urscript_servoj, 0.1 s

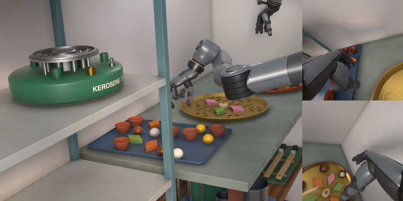R joints 68 79 -42 64 -117 82 -142, 657 -489 248, -1 1 -100, 77 -64 -2, 96, tips 17 -13 122, 29 106 123, 6 107 125, -18 107 121. L joints 63 44 -60 91 39 -100 101, 673 186 81, 0 0 -100, -66 -75 0, 48, tips 16 -15 123, 26 -79 125, 6 -79 125, -13 -40 67. Torso joints 606. Base. Camera -270 1459 568, 62 -73 -29, -77 -63 -7
servoj([1.1875, 1.3790, -0.7402, 1.1159, -2.0399, 1.4340, -2.4868]) # right
rq_move(0) # right
set_thumb([0.017, -0.013, 0.122]) # right
set_index([0.029, 0.106, 0.123]) # right
set_middle([0.006, 0.107, 0.125]) # right
set_ring([-0.018, 0.107, 0.121]) # right
servoj([1.1004, 0.7651, -1.0494, 1.5801, 0.6836, -1.7489, 1.7561]) # left
rq_move(128) # left
set_thumb([0.016, -0.015, 0.123]) # left
set_index([0.026, -0.079, 0.125]) # left
set_middle([0.006, -0.079, 0.125]) # left
set_ring([-0.013, -0.040, 0.067]) # left
set_torso([0.606])
set_base([0.000, 0.000, 0.0000])

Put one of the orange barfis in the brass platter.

servoj([1.1884, 1.3782, -0.7404, 1.1140, -2.0403, 1.4343, -2.4881]) # right
servoj([1.1095, 0.8143, -1.0581, 1.4885, 0.6980, -1.6549, 1.6902]) # left
rq_move(127) # left
set_ring([-0.013, -0.040, 0.066]) # left
set_base([0.000, 0.000, 0.0001])
